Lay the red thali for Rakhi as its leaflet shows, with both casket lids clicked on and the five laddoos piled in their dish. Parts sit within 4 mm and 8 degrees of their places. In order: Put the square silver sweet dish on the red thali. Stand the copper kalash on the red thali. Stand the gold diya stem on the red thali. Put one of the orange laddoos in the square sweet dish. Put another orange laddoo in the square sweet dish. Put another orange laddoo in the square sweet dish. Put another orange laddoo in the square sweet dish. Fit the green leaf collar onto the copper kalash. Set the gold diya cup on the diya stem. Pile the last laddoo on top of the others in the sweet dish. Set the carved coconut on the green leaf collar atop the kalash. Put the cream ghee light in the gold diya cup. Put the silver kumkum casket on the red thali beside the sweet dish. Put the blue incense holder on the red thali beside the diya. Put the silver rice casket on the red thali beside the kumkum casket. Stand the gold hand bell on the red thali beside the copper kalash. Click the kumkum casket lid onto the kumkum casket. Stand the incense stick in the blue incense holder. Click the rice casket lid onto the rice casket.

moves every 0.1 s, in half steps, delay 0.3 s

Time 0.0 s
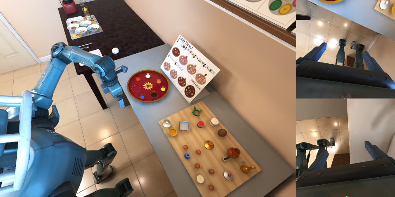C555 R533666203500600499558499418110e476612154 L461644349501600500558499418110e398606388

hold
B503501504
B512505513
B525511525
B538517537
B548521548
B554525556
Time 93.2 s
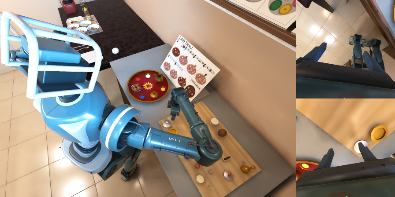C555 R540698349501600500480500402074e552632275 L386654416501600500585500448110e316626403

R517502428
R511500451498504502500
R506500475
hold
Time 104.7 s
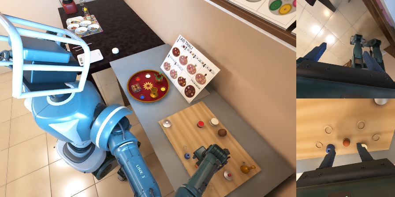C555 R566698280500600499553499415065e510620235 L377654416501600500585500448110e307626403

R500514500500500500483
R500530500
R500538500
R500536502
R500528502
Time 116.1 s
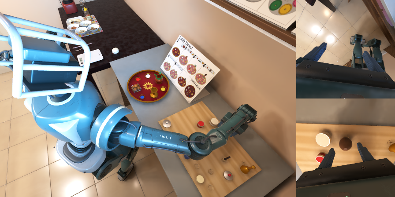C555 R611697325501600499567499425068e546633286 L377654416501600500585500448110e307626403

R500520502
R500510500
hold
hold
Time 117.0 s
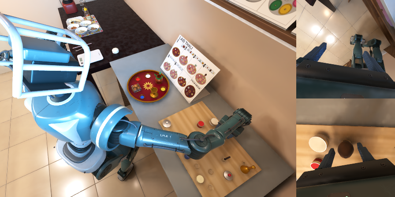C555 R610704325501600499567499425061e546635287 L377654416501600500585500448110e307626403

hold
hold
hold
hold
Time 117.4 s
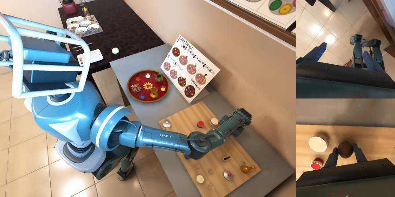C555 R610704325501600499567499425045e546635287 L377654416501600500585500448110e307626403

R500476502500500500490
R493450509
R473436530
R451442555500502500500
R436464577500504502500
R429486586500506502500
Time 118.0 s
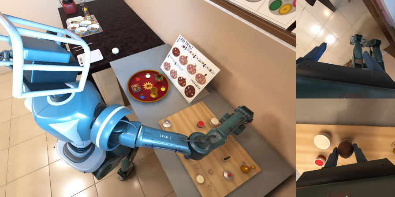C555 R608696328501600499567499425044e546633285 L377654416501600500585500448110e307626403

R426498592500506502500
R424500592500506502500e506498529
R424498592500506500500e507498537
R426496590500506500500e504500539
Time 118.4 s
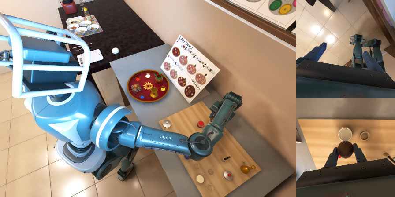C555 R592691347501600499563499423044e546632287 L377654416501600500585500448110e307626403

R426488590500506500500e505502549
R428480588500508502500e504500557
R428468588502508500500e503494561
R429462586502508500500e500490565
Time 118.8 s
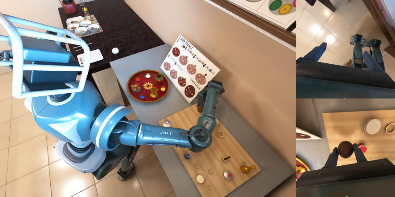C555 R577690366501600499560498420044e548632295 L377654416501600500585500448110e308626403

R429460584500506500500
R429460584500506502500
R429464586500506500500
R428472588500508500500
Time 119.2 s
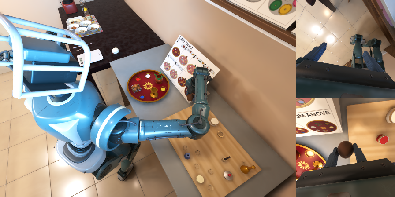C555 R564683382501600500555499417044e548631308 L377654416501600500585500448110e308626403

R428484590502508500500
R428494590502506500500e472494583
R426504590500506500500e465492588
R424508592500506500500
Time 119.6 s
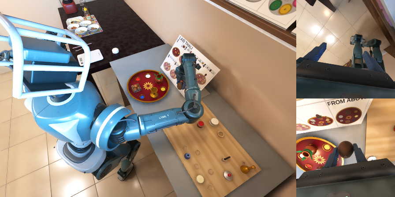C555 R549677400501600500551499414044e544629325 L377654416501600500585500448110e308626403

R426514592500506500500
R428514590502504500500
R433520583502504500500
R441524572
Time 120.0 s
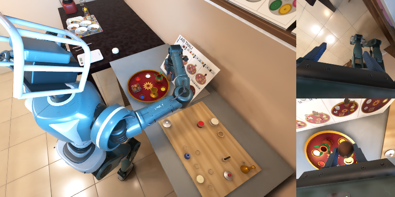C555 R533678419501600499547499412044e535629344 L377654417501600500585500448110e308626403

R458528548
R476524529
R492514513
hold
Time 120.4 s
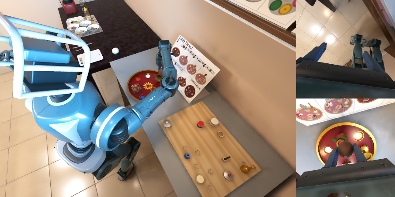C555 R521683434501600500546500411044e522631358 L377654417501600500585500448110e308626403

R500502500
hold
R500500500500502500500
R500504500
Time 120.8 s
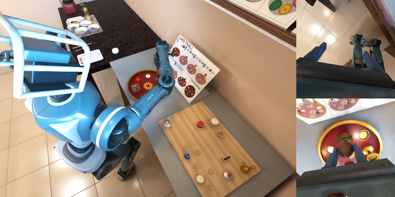C555 R520685435501600500546500411044e521632360 L377654416501600500585500448110e308626403

R498508500
R500512498
R500512498
R500512500
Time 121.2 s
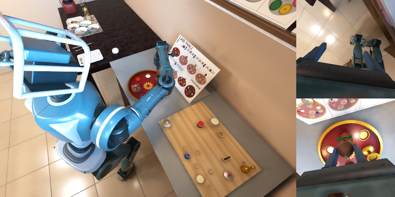C555 R520686435501600500545500411044e521632360 L377654416501600500585500448110e308626403

R500512500
R500512500
R500512500
R500512500
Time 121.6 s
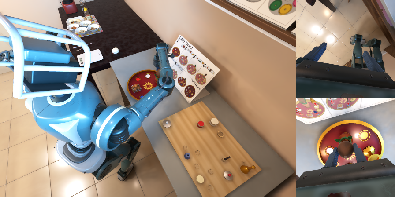C555 R520689435501600500545500411044e521634360 L377654416501600500585500448110e308626403

R500512500
R500512500e500498500
R500510500
R500500500
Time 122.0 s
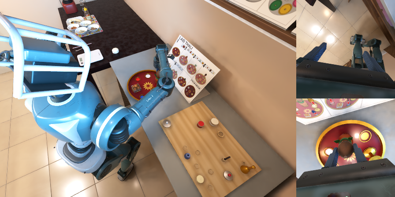C555 R520691435501600500545500411044e521635359 L377654416501600500585500448110e308626403

hold
hold
hold
hold
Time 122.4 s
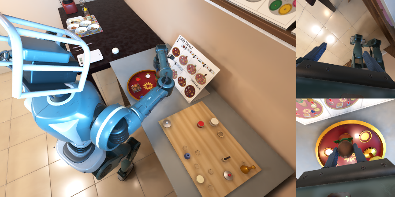C555 R520691435501600500545500411044e521634359 L377654416501600500585500448110e307626403

hold
R500500500500500500514e500508498
hold
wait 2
R500490500
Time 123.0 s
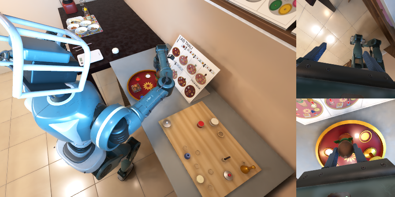C555 R520691435501600501545500411051e521635359 L377654416501600500585500448110e308627403

R500470500
R500448498
R501436494
R507438477
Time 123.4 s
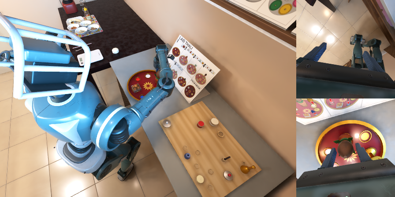C555 R520690435501600500545500411058e521634359 L377654416501600500585500448110e308627403

R516452444
R523466412
R528476395498498500500e574492408
R529482389
